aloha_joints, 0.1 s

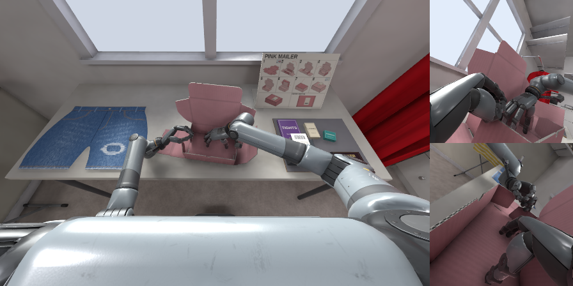R joints 35 38 -60 97 64 -47 -27, 505 -10 18, 3 1 -100, 20 98 1, 87, tips 17 -5 124, 28 96 126, 6 102 124, -17 100 121. L joints 6 13 7 75 113 -76 -46, 508 121 90, -10 -97 -22, -81 21 -55, 0, tips 19 -49 118, 25 -58 123, 6 -57 122, -14 -67 121. Torso joints 668. Base. Camera 114 0 669, 53 0 -85, 0 -100 0
[0.103, 0.221, 0.129, 1.305, 1.975, -1.321, -0.795, 0.00, 0.019, -0.049, 0.118, 0.025, -0.058, 0.123, 0.006, -0.057, 0.122, -0.014, -0.067, 0.121, 0.614, 0.655, -1.047, 1.685, 1.125, -0.827, -0.472, 0.91, 0.017, -0.005, 0.124, 0.028, 0.096, 0.126, 0.006, 0.102, 0.124, -0.017, 0.100, 0.121, 0.668, 0.000, 0.000, 0.000]

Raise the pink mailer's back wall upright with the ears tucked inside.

[0.114, 0.208, 0.139, 1.268, 1.975, -1.337, -0.866, 0.00, 0.018, -0.047, 0.119, 0.024, -0.052, 0.122, 0.006, -0.057, 0.123, -0.014, -0.064, 0.120, 0.606, 0.642, -1.057, 1.645, 1.144, -0.808, -0.510, 0.75, 0.017, 0.003, 0.126, 0.028, 0.094, 0.126, 0.006, 0.100, 0.124, -0.018, 0.100, 0.121, 0.667, 0.000, 0.000, 0.000]
